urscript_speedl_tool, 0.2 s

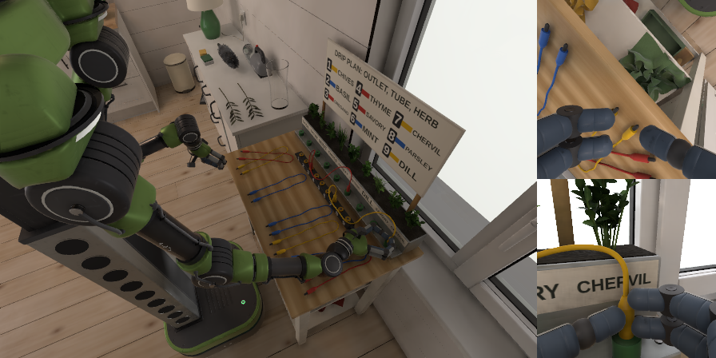R 327 790 378, 100 2 4, 5 -10 -99, 2, tips 0 -9 126, 12 10 131, -12 10 130. L -269 765 718, 49 87 -3, -76 44 48, 18, tips 0 18 129, 12 -17 131, -12 -17 131. Base. Camera 1608, -7 77 64, 100 9 0

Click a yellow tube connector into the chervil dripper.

speedl(in_tool([-0.001, -0.001, 0.002, 0.00, 0.00, 0.00]), a=5) # right
rq_move(231) # right
set_thumb([0.000, -0.081, 0.046]) # right
set_index([0.000, 0.080, 0.030]) # right
set_middle([0.000, 0.080, 0.030]) # right
speedl(in_tool([-0.001, -0.001, 0.001, 0.00, 0.00, 0.00]), a=5) # left
rq_move(217) # left
set_thumb([0.000, 0.000, 0.000]) # left
set_index([0.000, 0.000, 0.000]) # left
set_middle([0.000, 0.000, 0.000]) # left
set_base([0.000, 0.000, 0.00])
